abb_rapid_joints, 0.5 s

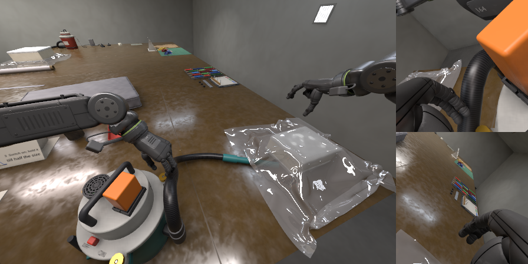R joints 117 76 -94 106 84 -60 21, 547 -344 352, 26 5 -97, 95 19 26, 72, tips 13 -3 104, 20 81 105, 5 81 105, -9 34 56, -18 33 50. L joints 111 56 -100 124 130 -63 -48, 359 106 246, 1 0 -100, 31 95 0, 30, tips 13 -18 104, 20 -61 105, 5 -61 105, -9 -34 55, -18 -33 50. Torso joints 753. Base. Head 0 40. Camera 139 -1 573, 76 0 -65, 0 -100 0
T_ROB_R: MoveAbsJ [117.0,76.3,-94.4,105.6,84.5,-59.8,21.5], vmax, fine, tool0;
T_ROB_R: g_MoveTo 71.9;
T_ROB_R: Set_thumb [12.6,-3.2,104.2];
T_ROB_R: Set_index [20.1,81.3,105.4];
T_ROB_R: Set_middle [4.8,81.3,104.9];
T_ROB_R: Set_ring [-8.7,34.1,55.5];
T_ROB_R: Set_little [-18.1,32.6,49.7];
T_ROB_L: MoveAbsJ [110.8,56.5,-99.9,123.7,129.8,-63.0,-48.3], vmax, fine, tool0;
T_ROB_L: g_MoveTo 30.4;
T_ROB_L: Set_thumb [12.5,-17.7,104.2];
T_ROB_L: Set_index [19.6,-60.8,105.5];
T_ROB_L: Set_middle [5.3,-60.6,105.1];
T_ROB_L: Set_ring [-8.6,-33.7,55.2];
T_ROB_L: Set_little [-18.4,-32.9,49.7];
Set_torso [753.3];
Set_base [0.0,0.0,0.0];
Set_head [0.0,40.2];

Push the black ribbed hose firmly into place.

T_ROB_R: MoveAbsJ [117.0,76.4,-94.4,105.8,84.5,-59.8,21.6], vmax, fine, tool0;
T_ROB_R: g_MoveTo 72.0;
T_ROB_R: Set_index [20.1,81.4,105.4];
T_ROB_R: Set_middle [4.8,81.4,104.9];
T_ROB_R: Set_ring [-8.7,34.2,54.8];
T_ROB_R: Set_little [-17.7,32.5,49.1];
T_ROB_L: MoveAbsJ [107.4,51.6,-98.2,118.6,134.7,-71.4,-64.0], vmax, fine, tool0;
T_ROB_L: g_MoveTo 31.0;
T_ROB_L: Set_thumb [12.6,-17.7,104.2];
T_ROB_L: Set_index [21.6,-62.0,106.0];
T_ROB_L: Set_middle [5.3,-60.8,105.1];
T_ROB_L: Set_ring [-8.0,-33.7,55.3];
T_ROB_L: Set_little [-18.1,-32.3,49.8];
Set_base [-0.1,-0.1,0.0];
